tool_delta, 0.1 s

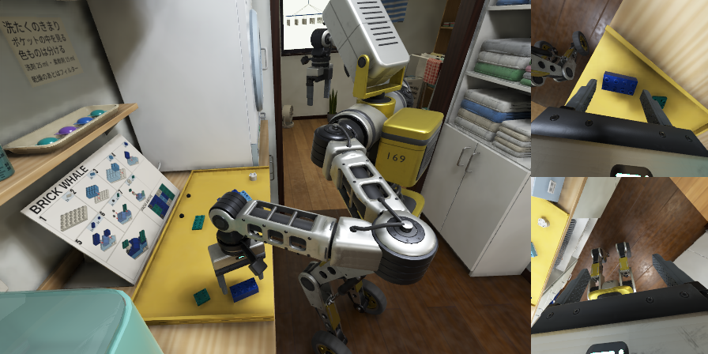R 193 280 1002, 0 100 0, 67 0 75, 110. L -86 514 366, 0 100 0, -92 0 -39, 77. Base. Camera 571, -3 53 84, 100 6 0

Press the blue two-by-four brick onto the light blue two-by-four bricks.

R500500500 L500500505500500500500 B500500500
